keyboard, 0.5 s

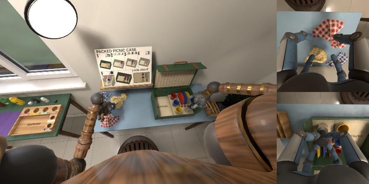R 529 808 374, 0 100 0, -78 0 63, 34, tips 0 -26 177, 26 0 177, 0 28 177, -28 0 177. L -278 827 295, 0 100 0, -63 0 -78, 99, tips 0 59 179, 60 0 178, 0 -60 178, -60 0 179. Base. Camera 1006, 0 84 54, 100 0 0

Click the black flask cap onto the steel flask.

R> a1 f5 x15
